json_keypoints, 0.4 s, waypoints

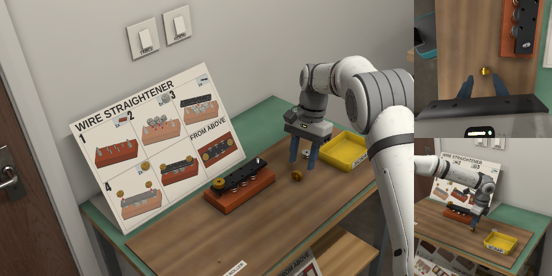R 442 -507 68, 7 24 -97, 97 -24 1, 44. Camera 147 405 825, 44 -69 -57, -88 -47 -10
{"arm": {"points": [433.7, -535.9, 184.0, 410.5, -499.6, 67.6, 472.5, -514.6, 68.0]}}

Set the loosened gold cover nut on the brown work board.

{"arm": {"points": [421.4, -591.2, 154.8, 411.0, -506.4, 64.7, 472.7, -522.6, 65.0]}}
